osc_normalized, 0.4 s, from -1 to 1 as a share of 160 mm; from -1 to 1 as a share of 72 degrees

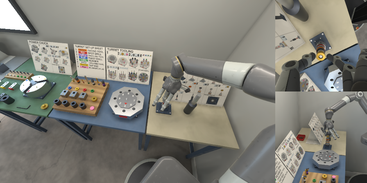R 447 378 1020, 0 0 -100, -100 -7 0, 34, tips 0 -30 176, 30 123 159, 0 28 178, -30 124 157. Base. Head 46 52. Camera -8 211 1636, 43 44 -79, 72 -70 0

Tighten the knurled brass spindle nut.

[0.002, -0.004, 0.003, 0.002, -0.002, 0.394, 0.55, 0.000, 0.000, 0.000, 0.000, 0.000, 0.000, 0.000, 0.000, 0.000, 0.000, 0.000, 0.000, 0.000, 0.000, 0.000, 0.000, 0.000]
